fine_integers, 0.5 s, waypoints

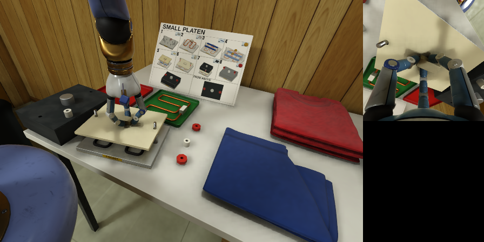R 450 39 85, 1 0 -100, -20 98 -1, 22, tips 0 -18 146, 18 10 146, -16 9 146. Camera 109 -271 416, 74 30 -60, 42 -90 7
45002,3931,8458,-3124,31163,-70,2248,0,-1827,14623,1807,1004,14606,-1639,917,14623

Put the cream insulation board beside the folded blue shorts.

44846,3988,14131,-3127,31173,-61,742,0,-378,13945,20,8,13623,100,-41,13656
